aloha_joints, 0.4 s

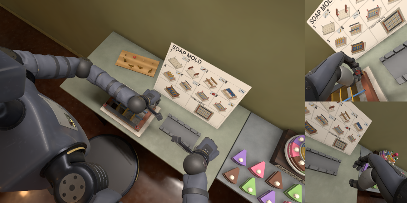R joints 99 87 -124 124 -138 44 -121, 440 -372 198, -1 0 -100, 100 -1 -1, 36, tips 15 21 125, 24 72 126, 6 72 126, -10 40 66, -21 39 59. L joints 41 5 -80 92 4 -96 90, 459 -61 86, 0 0 -100, -97 -23 0, 9, tips 14 -33 124, 24 -56 125, 6 -58 125, -10 -43 56, -22 -42 51. Torso joints 878. Base. Camera 200 -334 1054, 25 28 -93, 75 -66 1
[0.710, 0.084, -1.388, 1.606, 0.064, -1.672, 1.566, 0.10, 0.014, -0.033, 0.124, 0.024, -0.056, 0.125, 0.006, -0.058, 0.125, -0.010, -0.043, 0.056, -0.022, -0.042, 0.051, 1.721, 1.524, -2.172, 2.167, -2.411, 0.768, -2.110, 0.37, 0.015, 0.021, 0.125, 0.024, 0.072, 0.126, 0.006, 0.072, 0.126, -0.010, 0.040, 0.066, -0.021, 0.039, 0.059, 0.878, 0.000, 0.000, 0.000]

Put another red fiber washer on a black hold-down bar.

[0.718, 0.087, -1.376, 1.632, 0.074, -1.697, 1.556, 0.20, 0.014, -0.026, 0.124, 0.024, -0.065, 0.126, 0.006, -0.066, 0.125, -0.011, -0.042, 0.056, -0.021, -0.041, 0.051, 1.722, 1.524, -2.172, 2.168, -2.411, 0.769, -2.110, 0.37, 0.015, 0.021, 0.125, 0.024, 0.072, 0.126, 0.006, 0.072, 0.126, -0.010, 0.040, 0.066, -0.021, 0.039, 0.059, 0.878, 0.000, 0.000, 0.000]
